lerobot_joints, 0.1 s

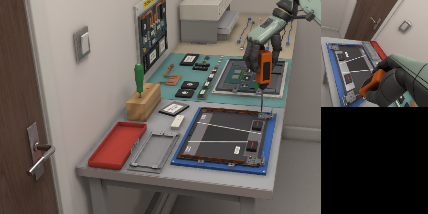R joints 61 -5 123 36 -102 -58, 357 -239 182, 0 0 -100, 98 18 1, 35, tips 20 29 149, 31 83 150, 9 83 150, -14 52 67. Torso joints 841. Base. Camera 883 1237 753, -11 -90 -42, -99 14 -5
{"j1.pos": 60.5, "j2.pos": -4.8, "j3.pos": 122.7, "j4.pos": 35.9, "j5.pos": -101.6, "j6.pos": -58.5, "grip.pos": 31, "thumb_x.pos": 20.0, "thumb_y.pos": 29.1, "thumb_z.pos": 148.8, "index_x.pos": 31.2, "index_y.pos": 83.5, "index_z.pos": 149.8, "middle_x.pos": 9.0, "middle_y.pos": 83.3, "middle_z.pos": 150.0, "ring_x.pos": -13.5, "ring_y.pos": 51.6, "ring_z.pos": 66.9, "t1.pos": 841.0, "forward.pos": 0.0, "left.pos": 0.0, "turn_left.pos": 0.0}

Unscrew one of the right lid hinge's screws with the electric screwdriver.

{"j1.pos": 60.7, "j2.pos": -5.3, "j3.pos": 122.2, "j4.pos": 35.9, "j5.pos": -100.8, "j6.pos": -59.1, "grip.pos": 18, "thumb_x.pos": 26.7, "thumb_y.pos": 75.2, "thumb_z.pos": 129.7, "index_x.pos": 28.3, "index_y.pos": 59.9, "index_z.pos": 141.9, "middle_x.pos": 7.2, "middle_y.pos": 58.6, "middle_z.pos": 139.9, "ring_x.pos": -13.5, "ring_y.pos": 51.6, "ring_z.pos": 66.8, "t1.pos": 841.1, "forward.pos": -0.2, "left.pos": 0.0, "turn_left.pos": 0.0}
